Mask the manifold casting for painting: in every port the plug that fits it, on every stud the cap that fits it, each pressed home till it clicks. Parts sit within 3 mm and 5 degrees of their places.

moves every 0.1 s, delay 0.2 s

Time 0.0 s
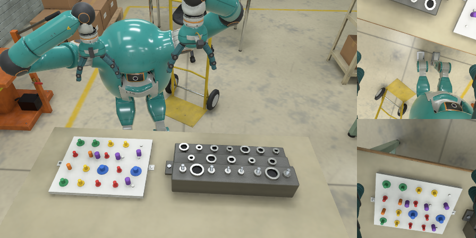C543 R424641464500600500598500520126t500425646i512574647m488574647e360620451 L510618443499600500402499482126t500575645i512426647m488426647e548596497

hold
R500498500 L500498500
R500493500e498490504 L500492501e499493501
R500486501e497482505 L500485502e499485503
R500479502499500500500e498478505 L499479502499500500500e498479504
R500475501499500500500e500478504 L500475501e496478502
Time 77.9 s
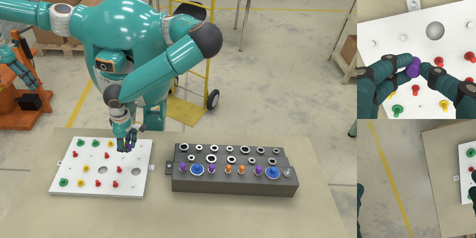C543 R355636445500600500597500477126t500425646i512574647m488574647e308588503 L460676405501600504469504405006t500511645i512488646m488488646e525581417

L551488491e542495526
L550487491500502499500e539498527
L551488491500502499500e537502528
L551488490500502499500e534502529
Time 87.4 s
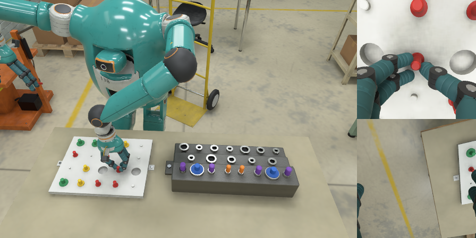C543 R355636445500600500597500477126t500425646i512574647m488574647e308588503 L444696399509599493401509506006t500513646i512487647m488491647e501597408

L501487500t500491496i500508497m500505497
L504483500t500486494i500512496m500508496
L516478502t500486494i500512495m500508496e517481506
L530475504t500489495i500513494
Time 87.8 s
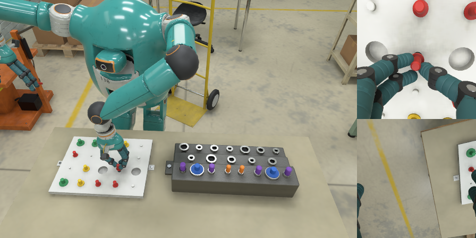C543 R355636445500600500597500477126t500425646i512574647m488574647e308588503 L445690399509599493401509506000t500509644i512488647m488497644e503593409

L540478504i500515494
L545484505
L545485505
L545485505
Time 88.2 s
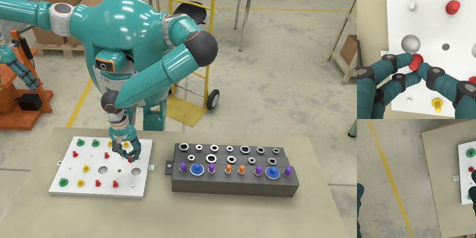C543 R355636445500600500597500477126t500425646i512574647m488574647e308588503 L461681401508599493401509506000t500508644i512488647m488499643e520585414

L546485505e542490523
L545485505e540491526
L545488506e541495529
L546490506
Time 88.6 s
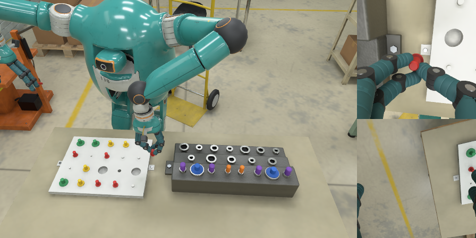C543 R355636445500600500597500477126t500425646i512574647m488574647e308588503 L481675403508599493401509506000t500508644i512488647m488499643e539581424

L547495506
L546498505
L542500504
L532500504
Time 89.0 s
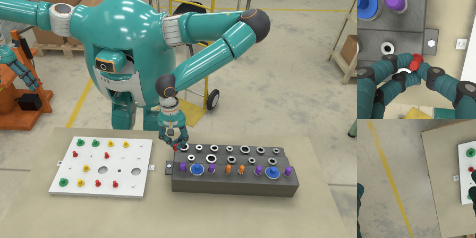C543 R355636445500600500597500477126t500425646i512574647m488574647e308588503 L501672405508599493401508506000t500508644i512488647m488499643e557582439

L517500502
L506500501
L501500500500500499500
hold
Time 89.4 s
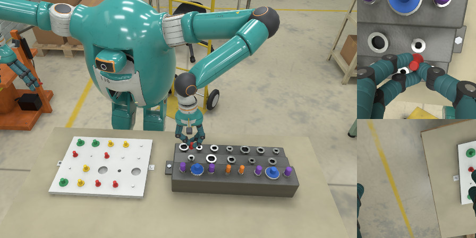C543 R355636445500600500597500477126t500425646i512574647m488574647e308588503 L510672406508599493401509506000t500508644i512488647m488499643e564584446

L499502499
L499511495499500498500
L499520492498500496500t500491496i500516493
L499519494e489501484
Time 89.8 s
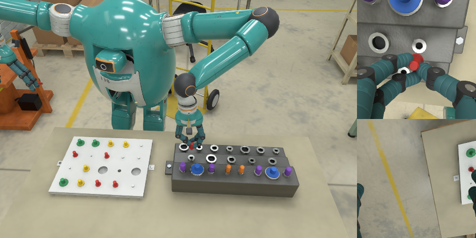C543 R355636445500600500597500477126t500425646i512574647m488574647e308588503 L510674406510599492401510506000t500508644i512488647m488499643e562584444

L499514498
L500510500
L501509500
L500508500
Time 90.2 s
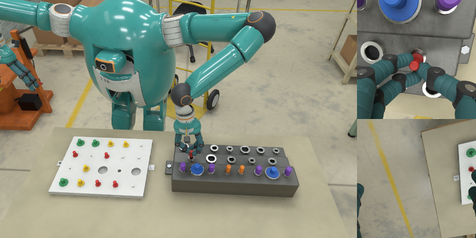C543 R355636445500600500597500477126t500425646i512574647m488574647e308588503 L510681404512599491401513506000t500508644i512488647m488499643e559585439

L499508500
L500508500
L500508500
L500507500
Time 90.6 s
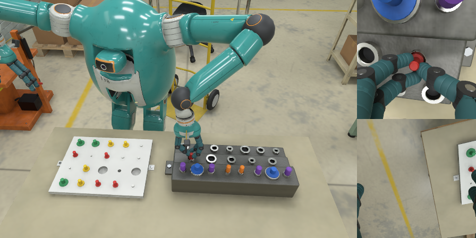C543 R355636445500600500597500477126t500425646i512574647m488574647e308588503 L509684404512599491401513506000t500508644i512488647m488499643e558586438

hold
hold
Lt500493498i500517493
hold
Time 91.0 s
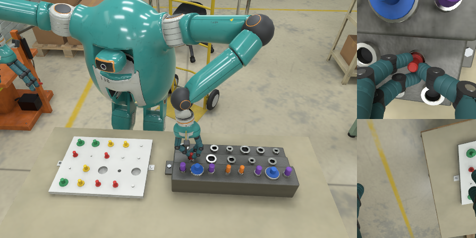C543 R355636445500600500597500477126t500425646i512574647m488574647e308588503 L509684404512599491401513506000t500507643i512488647m488499643e558586438

L501501500
L500497500
hold
L499498499
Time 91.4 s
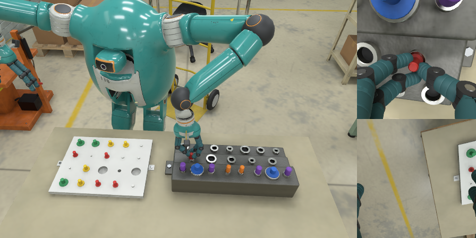C543 R355636445500600500597500477126t500425646i512574647m488574647e308588503 L509684404512599491401513506000t500508644i512488647m488499643e559586438

hold
Lt500491496i500517492m500504499
Lt500493497i500513494m500503499
L499500500t500498499i500505498m500501499
Lt500501500i500499500m500499500
L499499499t500502500i500498500m500497500
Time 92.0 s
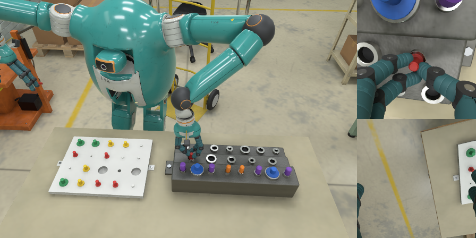C543 R355636445500600499597500477126t500425646i512574647m488574647e308588503 L509684404512599491401513506000t500509645i512488647m488500643e558586438

L500497499t500504500i500497500m500496500
L500490500t500504500i500497499m500495500
L498485502t500504500m500492501
L488483504t500505501m500490503
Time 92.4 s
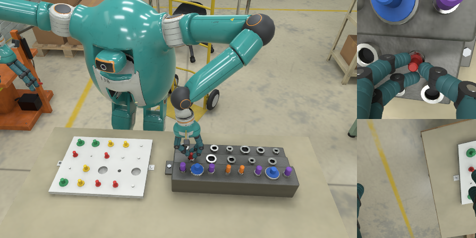C543 R355636445500600500597500477126t500425646i512574647m488574647e308588503 L509682404512599491401513506005t500512645i512484647m488496643e559586439

L475485507m500491503
L460492510m500493502e474490476
L451501513t500502500e463490467
L447505515501500501500
